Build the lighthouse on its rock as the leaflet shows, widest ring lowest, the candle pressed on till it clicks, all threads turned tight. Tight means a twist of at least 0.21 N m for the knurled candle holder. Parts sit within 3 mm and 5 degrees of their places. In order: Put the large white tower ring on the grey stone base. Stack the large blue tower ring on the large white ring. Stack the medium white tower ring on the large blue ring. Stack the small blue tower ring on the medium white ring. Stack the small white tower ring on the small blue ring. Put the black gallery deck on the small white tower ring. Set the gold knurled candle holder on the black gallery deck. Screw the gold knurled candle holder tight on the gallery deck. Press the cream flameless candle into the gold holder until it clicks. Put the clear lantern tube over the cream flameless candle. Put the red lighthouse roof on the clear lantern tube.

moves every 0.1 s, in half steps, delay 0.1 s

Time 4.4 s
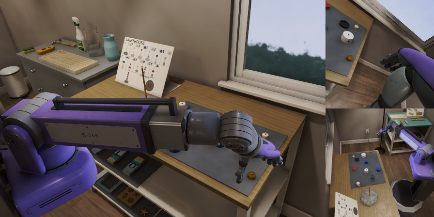C532 R551636376500600500582500557093t515490622i521603619m504605623r487605619l472601598e506588365

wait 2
Ri501500500r500493502l500498501
Ri502500500m501500500r500464501l501481507
Rm502500500r501442485l504457503
Rm502500500r503438464l509439482
Ri501500500r504460461l509451468
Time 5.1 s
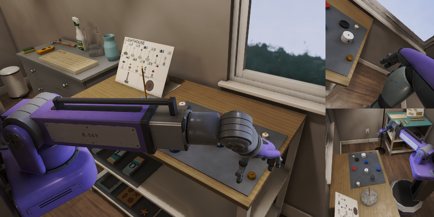C532 R551636376500600500582500557093t515490622i523603619m505605623r487560616l474572605e506588365

Rr503483471l507473470
Rl503492483
Rr500499494
R503502511t500504500i500497501m500496500r500499497l501499497
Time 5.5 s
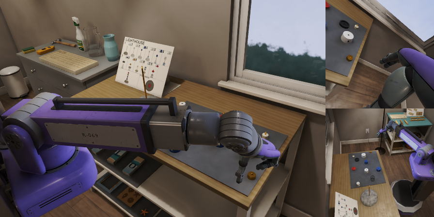C532 R551636376500600500582500557093t515490622i524603619m506605623r491532581l481533574e506588365

R509508525502500501500t500507500i500494502m500493500
R518518543505500503500t500510500i500491503m500490500
R528528560510500507500t500510500i500492502m500490500
R535538572515500510500t500505500i500497501m500495500
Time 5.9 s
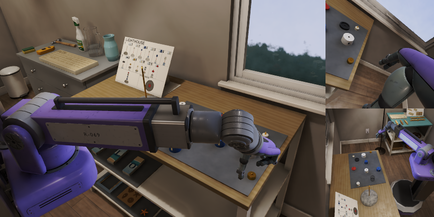C532 R554639383498600503582500557083t515498622i524596621m506597623r491531578l481532571e511591371

R538544578519500512500t500504500i500497501m500496500
R538548583519500512500t500505500i500497501m500497500r500500499
R538550583517500511500t500514500i500493501m500492500r500499497l501500498
R536550582517500511500t499500500i500499500m501500500r500501500l501500500
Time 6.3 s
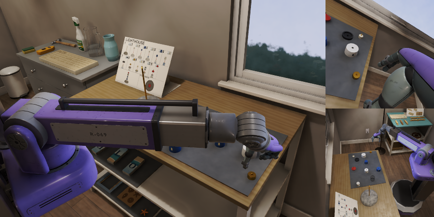C532 R561647398490599513582501557074t515503622i524592622m506592623r491531578l481532571e520598377

R536548582518502509500t500497500m500502500r500500501
R536548582518502509500
R537548585518500509500
R536546582516500508500
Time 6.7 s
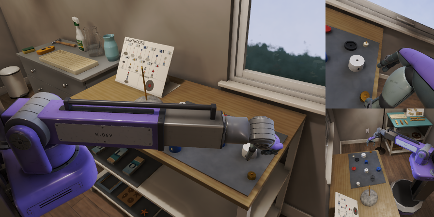C532 R568658416482595525582501557071t515505622i524591622m506591623r491531578l482532570e531608387

R533544576514500507500
R527542568514500507500
R521536559512502506500
R514528543509502505500
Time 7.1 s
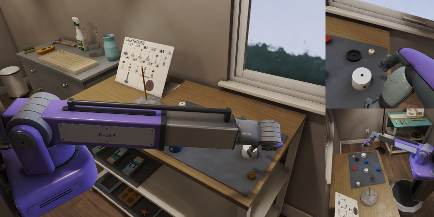C532 R576668435475590535582500557073t515504622i524591622m506592623r491531579l482532571e543621399

R509520530505500503500
R503512515
R500506504
hold
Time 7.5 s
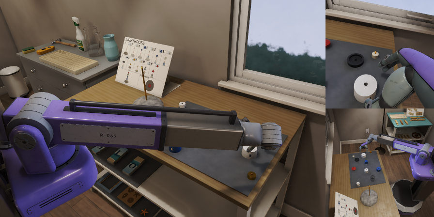C532 R578672440473588538582500557073t515504622i524591622m506592623r491531579l482532571e546625402

hold
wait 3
R498496499
hold
R498496499
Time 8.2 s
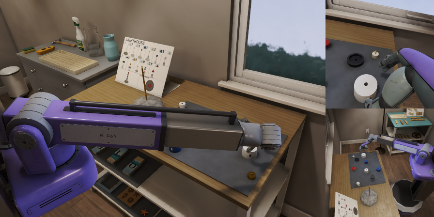C532 R578672440473588538582500557073t515504622i524591622m506592623r491531579l482532571e545625402

hold
hold
R492510511t500503500i500496501m500498500
R484524521t500502500m500499500r500500499
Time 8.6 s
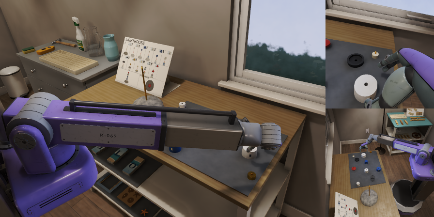C532 R578672440473588538582500557073t515504622i524591622m506592623r491531579l482532571e545625402

R481536524t500510500i500492501m500495500r500500498l501500499
R483540520t500501500i500499500m500499500r500500499l500501500
R489536512t500504500i500499500m500497500
R495522504t501515498i499494500m500491499r500499497l501500498
